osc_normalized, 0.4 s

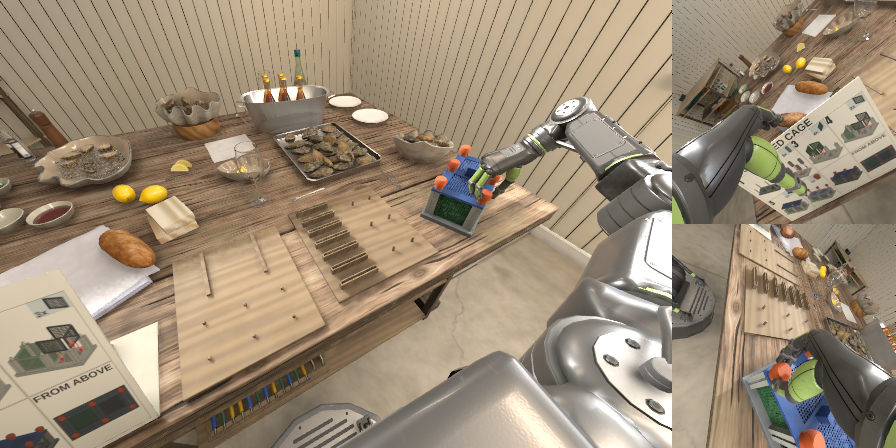R 389 -611 146, 1 0 -100, 44 90 1, 24, tips 16 27 124, 23 65 125, 6 66 125, -10 43 56, -22 42 51. L 353 412 324, 1 -1 -100, -100 0 -1, 96, tips 15 12 123, 21 -106 124, 4 -106 125, -13 -107 122, -28 -104 102. Base. Camera 94 -35 545, 64 -30 -71, -42 -91 0

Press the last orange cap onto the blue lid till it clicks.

[-0.005, 0.004, -0.089, 0.000, 0.000, 0.000, 0.84, 0.001, 0.043, -0.031, -0.004, -0.020, -0.013, -0.002, -0.019, -0.017, 0.000, 0.000, 0.000, 0.000, 0.000, 0.000, -0.003, 0.005, -0.001, 0.000, 0.000, 0.000, -1.00, 0.000, 0.000, 0.000, 0.000, 0.000, 0.000, 0.000, 0.000, 0.000, 0.000, 0.000, 0.000, 0.000, 0.000, 0.000, 0.000, 0.000, 0.000]
